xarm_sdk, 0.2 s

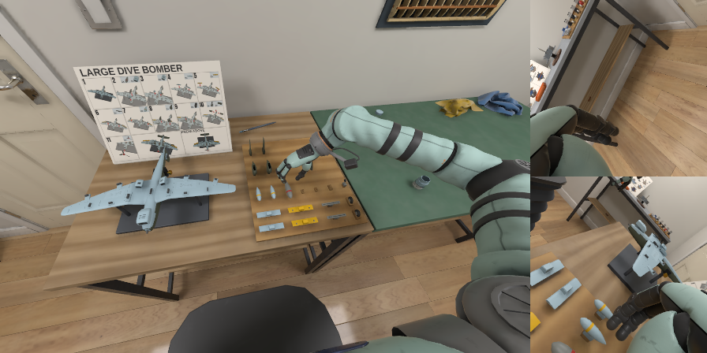R 443 -158 911, 0 10 -99, 0 99 10, 29, tips 13 19 104, 20 60 105, 5 60 105. L 146 555 904, -21 -1 -98, -15 -99 5, 81, tips 13 10 103, 18 -89 104, 3 -90 105. Base. Camera 147 -15 1339, 59 -13 -80, -18 -98 3
right.set_servo_cartesian([442.8, -157.5, 910.8, 174.2, -0.1, 180.0])
right.set_gripper_position(306)
right.move_thumb(12.6, 18.7, 104.3)
right.move_index(20.0, 60.3, 104.8)
right.move_middle(5.2, 60.3, 105.1)
left.set_servo_cartesian([146.3, 555.2, 903.5, 177.4, 12.0, -9.1])
left.set_gripper_position(850)
left.move_thumb(12.7, 10.3, 103.3)
left.move_index(17.8, -89.1, 104.3)
left.move_middle(3.4, -89.5, 105.2)
base.move(0.0, 0.0, 0.0)

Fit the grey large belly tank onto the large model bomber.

right.set_servo_cartesian([443.7, -158.3, 881.3, 174.6, 0.0, 179.9])
right.set_gripper_position(312)
right.move_thumb(12.7, 18.0, 104.4)
right.move_index(20.0, 60.4, 104.7)
left.set_servo_cartesian([146.6, 555.3, 903.3, 177.3, 12.1, -9.1])
base.move(0.0, -0.1, 0.0)
